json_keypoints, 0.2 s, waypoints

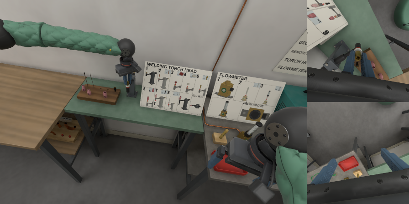R 498 -611 1212, 0 0 -100, 0 100 0, 110. L 857 -82 1053, 0 0 -100, -85 53 0, 16. Base. Camera 289 -422 1604, 65 19 -73, 38 -92 10
{"right": {"points": [498.5, -610.7, 1332.0, 498.3, -675.6, 1211.9, 498.3, -545.6, 1212.0]}, "left": {"points": [856.7, -82.5, 1173.0, 842.0, -72.6, 1052.9, 872.4, -91.8, 1053.0]}, "base": [0.0, 0.0, 0.000]}

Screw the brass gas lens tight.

{"right": {"points": [498.5, -611.0, 1331.9, 498.3, -675.9, 1211.8, 498.3, -545.9, 1212.0]}, "left": {"points": [856.2, -82.5, 1172.3, 851.7, -73.7, 1052.3, 861.5, -91.2, 1052.3]}}
